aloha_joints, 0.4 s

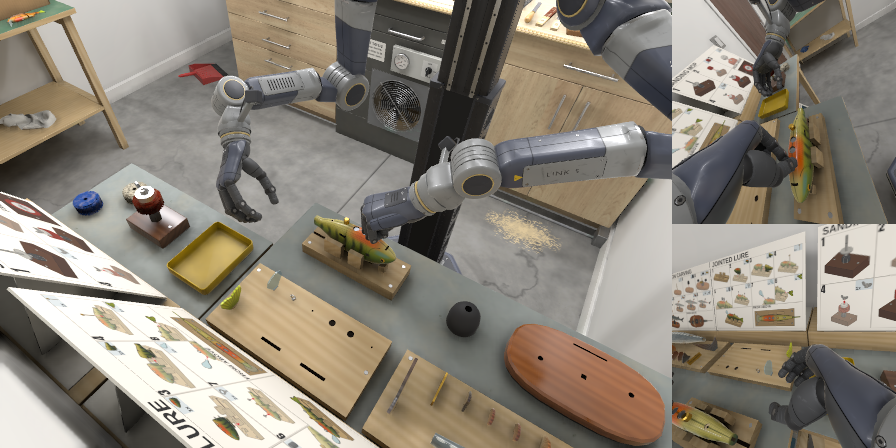R joints 48 9 -26 91 57 -75 -7, 482 -181 986, 0 74 -67, 100 0 0, 38, tips 15 20 124, 21 73 125, 4 73 125, -13 74 121, -28 76 110. L joints 46 71 -113 103 69 -32 -4, 416 41 979, 2 -6 -100, -40 91 -7, 0, tips 25 -46 123, 16 -53 125, 6 -45 63, -10 -43 56, -22 -42 51. Torso joints 725. Base. Camera 878 237 1569, -56 -35 -75, -55 84 2
[0.811, 1.248, -1.970, 1.793, 1.203, -0.565, -0.078, 0.00, 0.025, -0.046, 0.123, 0.016, -0.053, 0.125, 0.006, -0.045, 0.063, -0.010, -0.043, 0.056, -0.022, -0.042, 0.051, 0.844, 0.155, -0.459, 1.592, 0.999, -1.315, -0.130, 0.40, 0.015, 0.020, 0.124, 0.021, 0.073, 0.125, 0.004, 0.073, 0.125, -0.013, 0.074, 0.121, -0.028, 0.076, 0.110, 0.725, 0.000, 0.000, 0.000]

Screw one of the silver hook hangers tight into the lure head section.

[0.830, 1.213, -1.962, 1.826, 1.072, -0.597, 0.059, 0.00, 0.019, -0.053, 0.120, 0.019, -0.042, 0.121, 0.006, -0.044, 0.063, -0.010, -0.043, 0.057, -0.021, -0.041, 0.051, 0.844, 0.155, -0.459, 1.593, 0.999, -1.316, -0.130, 0.40, 0.015, 0.020, 0.124, 0.021, 0.073, 0.125, 0.004, 0.073, 0.125, -0.012, 0.073, 0.121, -0.028, 0.076, 0.110, 0.725, 0.000, 0.000, 0.000]
